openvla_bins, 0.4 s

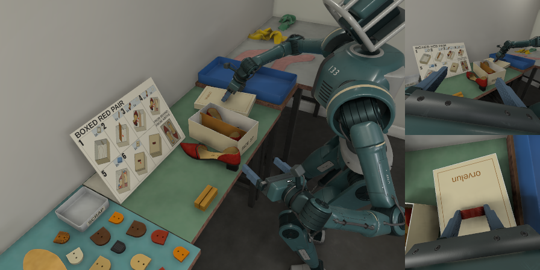R 116 -191 1544, -44 56 70, 37 -60 71, 51. L 175 89 914, -48 -50 72, 87 -12 49, 110. Base. Camera 924, -3 -77 -64

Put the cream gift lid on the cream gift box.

126 87 91 126 87 94 109 128 128 128 128 128 128 255 128 128 128
